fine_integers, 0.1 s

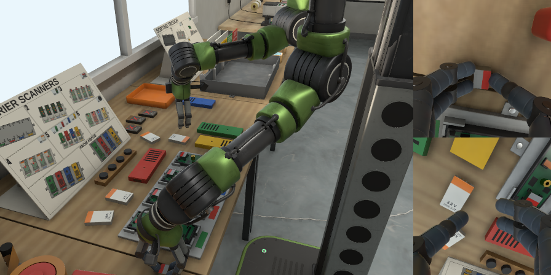R 452 -7 106, 0 0 -100, -56 83 0, 30, tips 0 -24 145, 12 23 146, -12 23 146. L 302 465 16, 0 0 -100, 99 15 0, 15, tips 0 16 145, 12 -16 146, -12 -16 146. Base. Camera 61 880 623, 28 -81 -52, -95 -33 0
45216,-675,10642,-9167,30037,-7,3029,0,-2417,14550,1151,2311,14613,-1151,2333,14635,30159,46498,1644,20504,23797,-55,1501,0,1594,14486,1152,-1588,14622,-1151,-1646,14634,0,0,0

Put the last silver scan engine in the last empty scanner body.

45209,-659,10640,-9167,30037,-1,3024,0,-2408,14554,1152,2346,14622,-1151,2368,14709,30171,46495,1662,20505,23799,-69,1,0,1154,14330,1152,-1263,14471,-1151,-1319,14523,-13,1,0
